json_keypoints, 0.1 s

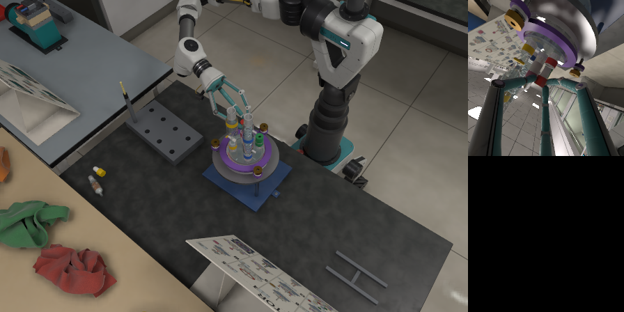R 467 -31 235, 1 94 -34, -100 0 -2, 18, tips 0 -29 202, 8 3 200, -7 3 199. Base. Camera 987 510 1130, -37 -43 -82, -74 67 -2
{"arm": {"points": [466.9, -143.4, 276.2, 486.3, -30.7, 235.3, 448.6, -30.7, 234.5], "thumb": [0.0, -29.5, 202.0], "index": [8.2, 2.5, 199.7], "middle": [-7.2, 2.7, 199.0]}, "base": [0.0, 0.0, 0.000]}

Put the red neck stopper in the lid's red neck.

{"arm": {"points": [466.7, -142.9, 265.0, 478.9, -30.2, 224.0, 456.0, -30.2, 223.5], "thumb": [0.0, -19.3, 199.9], "index": [8.0, -4.1, 198.6], "middle": [-6.3, -4.8, 197.4]}, "base": [0.1, 0.1, 0.000]}
